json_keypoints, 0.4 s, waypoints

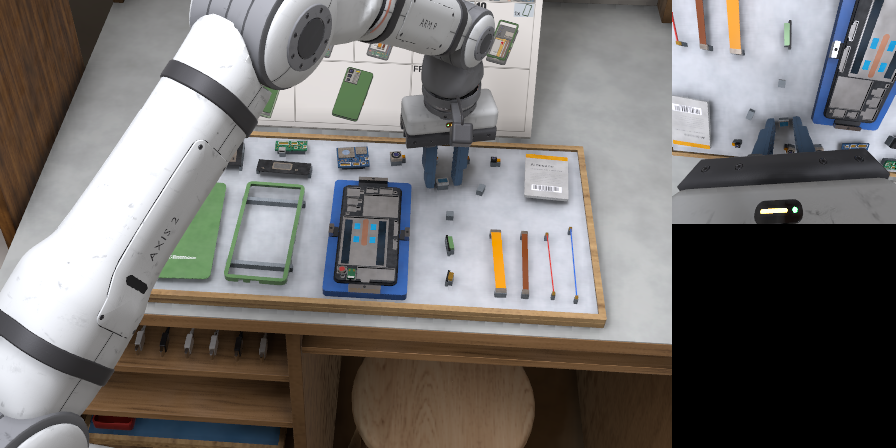R 654 -291 36, 0 0 -100, -33 95 0, 25. Base. Camera -281 -346 912, 68 14 -72, 19 -98 -1
{"arm": {"points": [654.0, -291.7, 155.8, 661.5, -312.7, 35.7, 646.8, -270.2, 35.8]}, "base": [0.0, 0.0, 0.000]}

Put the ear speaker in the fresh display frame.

{"arm": {"points": [654.3, -291.6, 155.5, 657.4, -300.9, 35.5, 650.9, -281.9, 35.5]}, "base": [-0.6, 0.0, 0.000]}
